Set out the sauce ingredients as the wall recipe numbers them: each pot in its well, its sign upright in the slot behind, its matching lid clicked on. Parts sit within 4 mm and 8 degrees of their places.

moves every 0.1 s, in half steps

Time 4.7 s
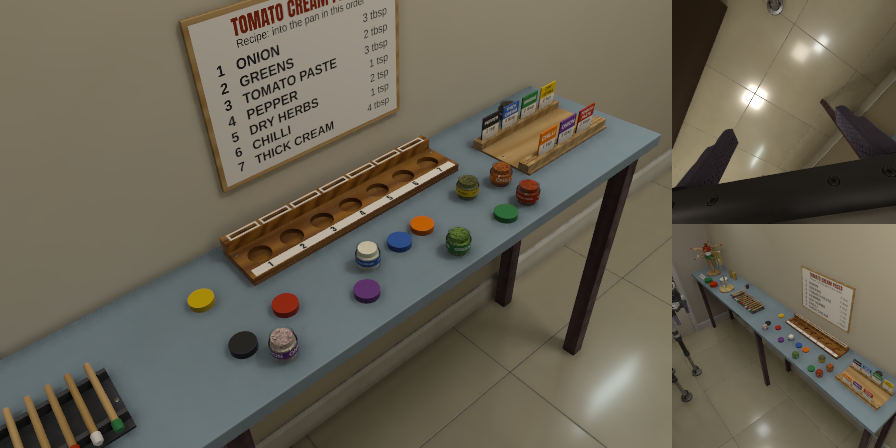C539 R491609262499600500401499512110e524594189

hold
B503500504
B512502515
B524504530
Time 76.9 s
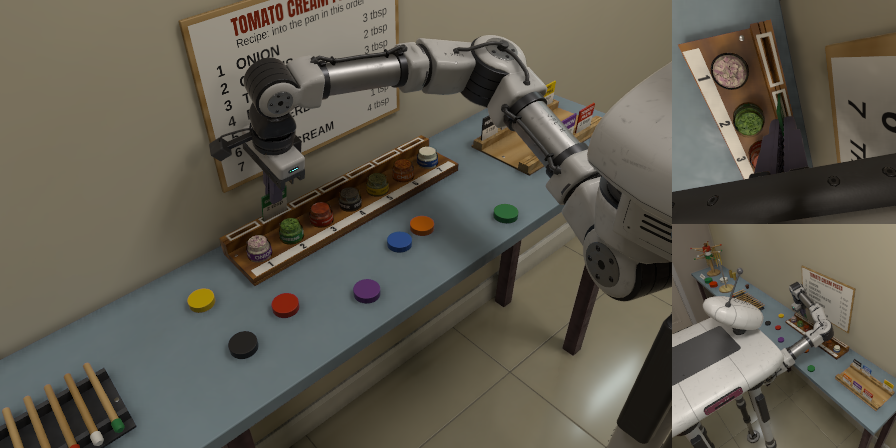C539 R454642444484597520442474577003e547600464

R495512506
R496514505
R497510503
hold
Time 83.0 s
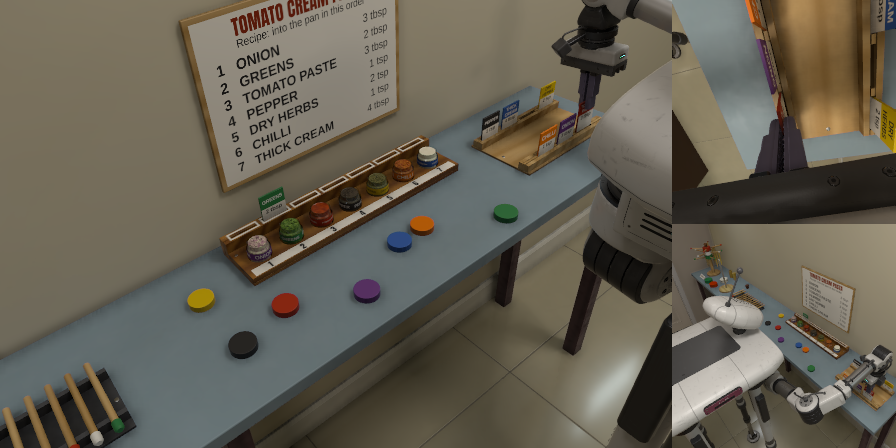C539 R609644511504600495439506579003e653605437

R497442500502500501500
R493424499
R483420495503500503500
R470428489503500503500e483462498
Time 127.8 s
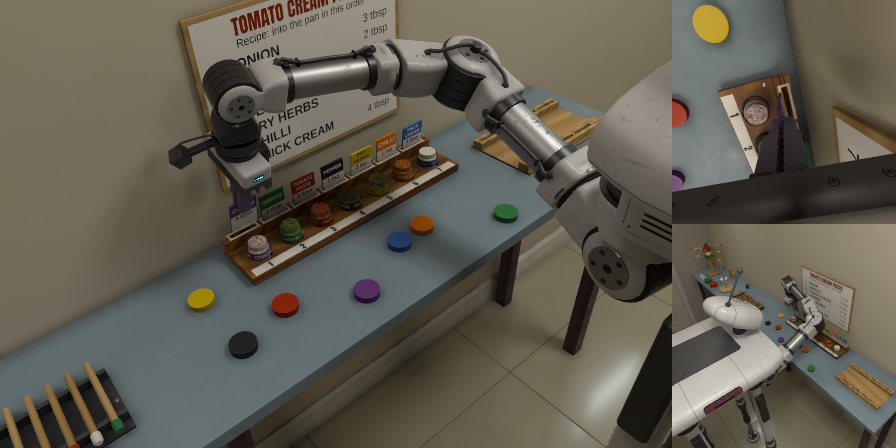C539 R443637432484597520442475577003e535596455

R496504507
hold
hold
hold
hold
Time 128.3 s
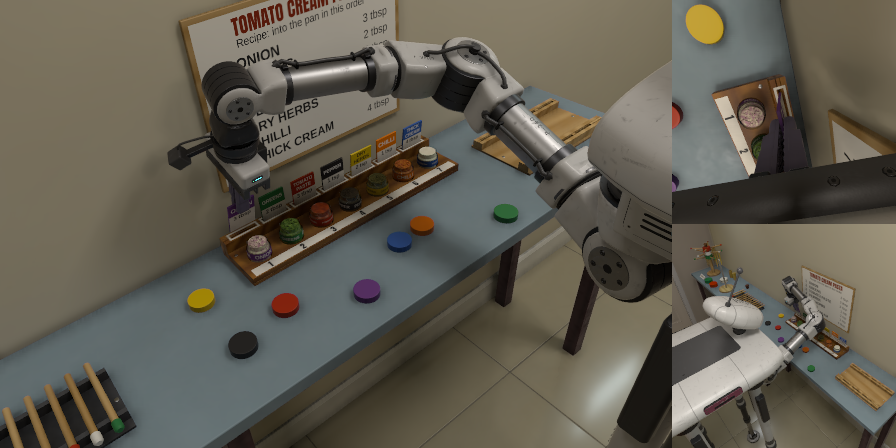C539 R442637433484597520441474577003e535597455

R499510502
R497520503
R498524506
R496518507
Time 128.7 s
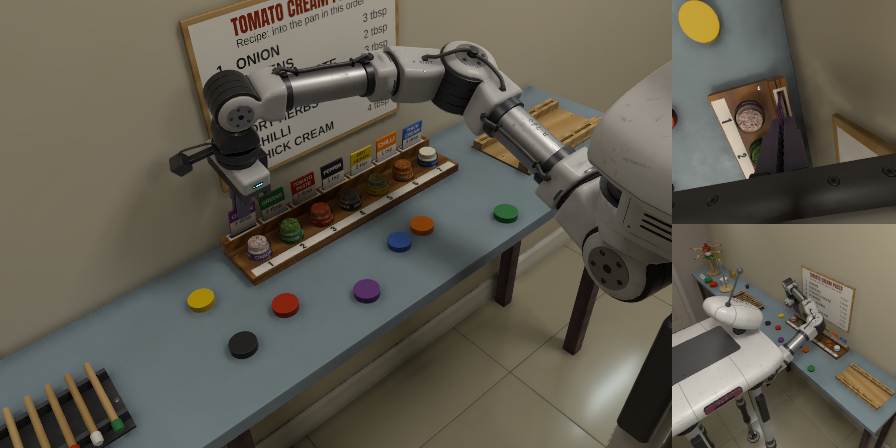C539 R442641434484597520441474577003e534598455

R495514506
R495510506
R495512506
R495512506
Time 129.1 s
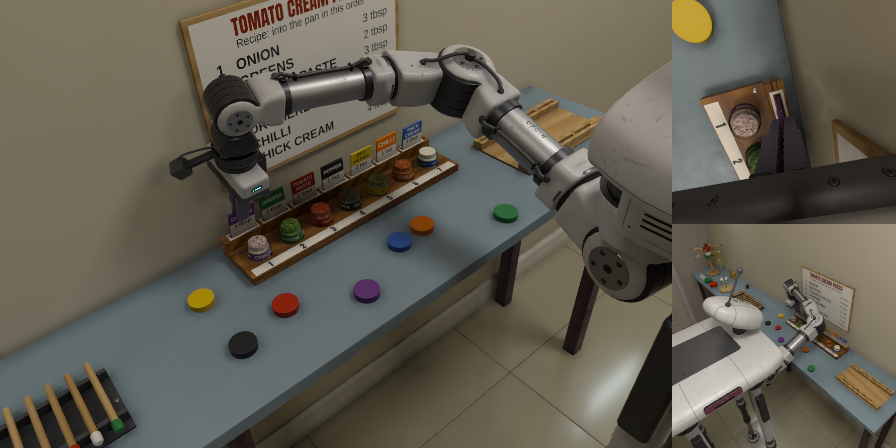C539 R441643435484597520441474577003e534600456

R497510503
hold
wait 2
R500500500500500500524
hold
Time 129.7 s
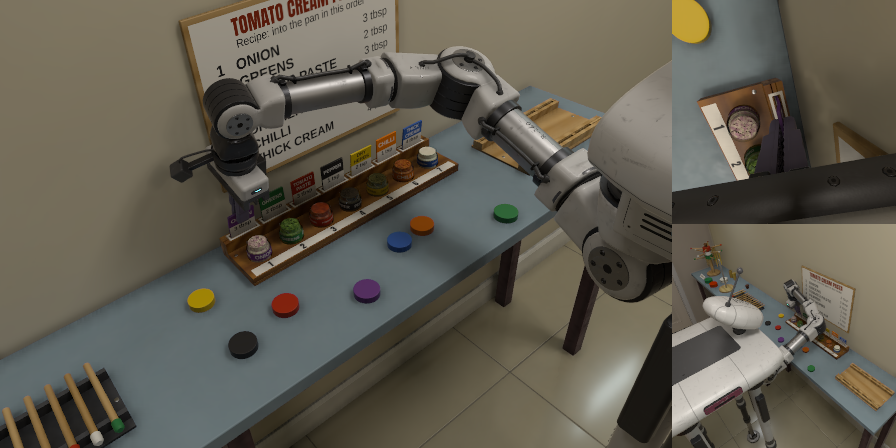C539 R440644435484597520441474577003e534601456

hold
hold
hold
hold
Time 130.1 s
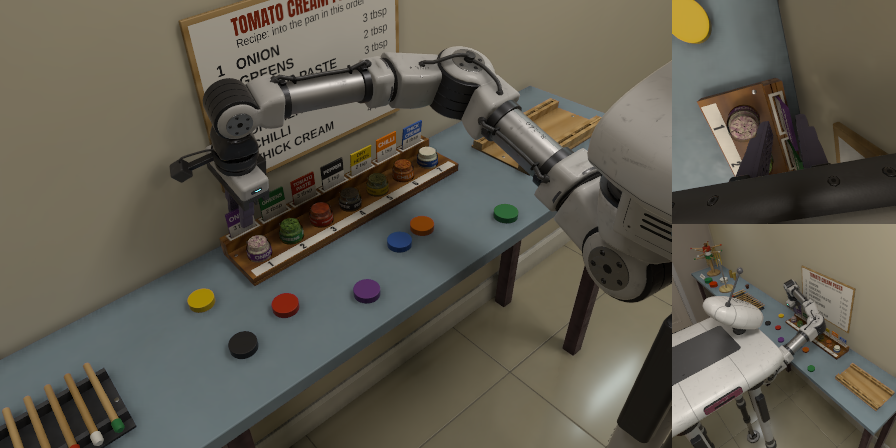C539 R440644435484597520441474577027e534601456

R501490498
R504472495e504480493
R500466482498500499531
R486476461494496495500
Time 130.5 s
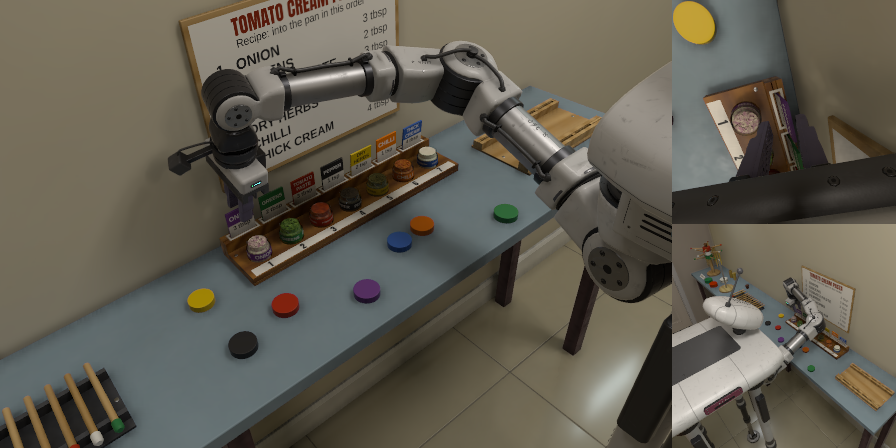C539 R441640434484597520441474577027e534598455

R471496439489492491500
R459514419486488488500
R453526408485486487500e427524444
R454536407483484485500e427526438
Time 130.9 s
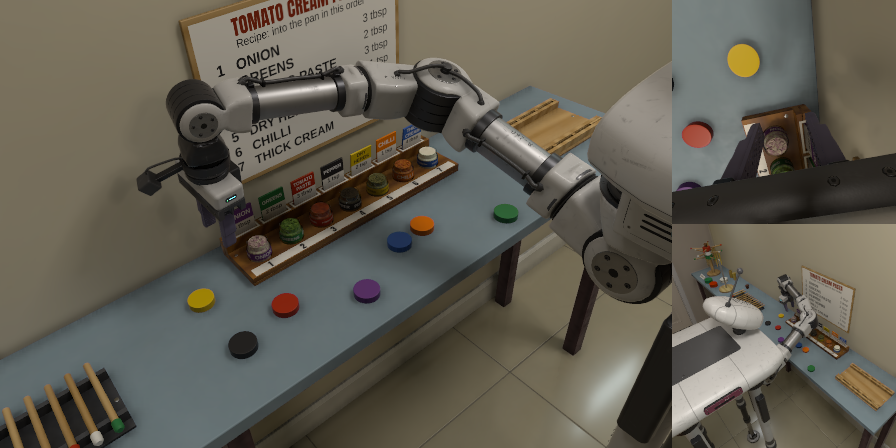C539 R435640421489599512435484574047e521601446

R461546417484486485500
R469556435487488488500
R480556459491492492500
R490544478
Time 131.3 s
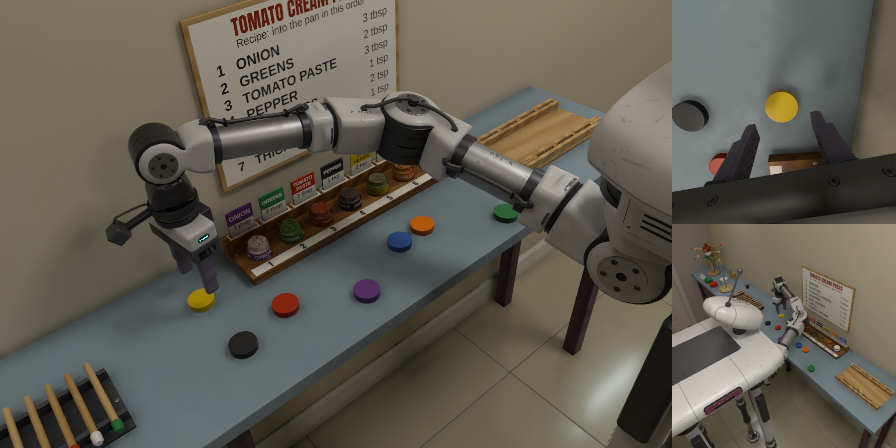C539 R427650405499600501427499569058e511609436

R495526493
R498512499500498500500
R500502500
R500498500500500500500
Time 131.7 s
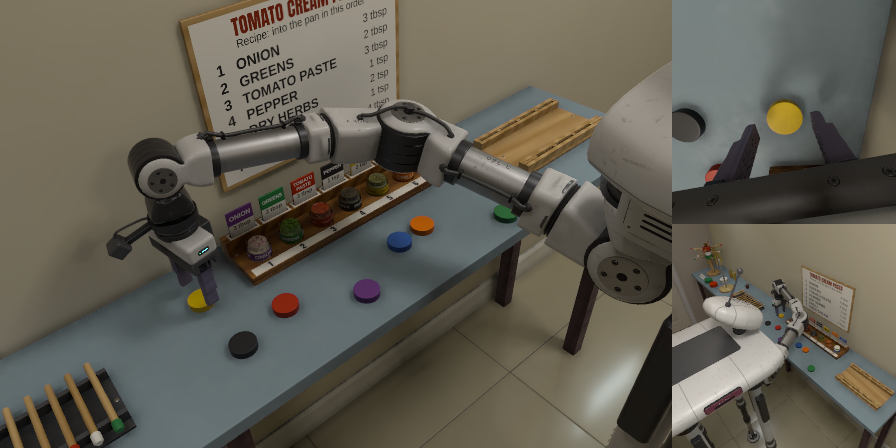C539 R426655403500600500426500567058e510611436

hold
R500510500
R498530499
R497536500500500500460
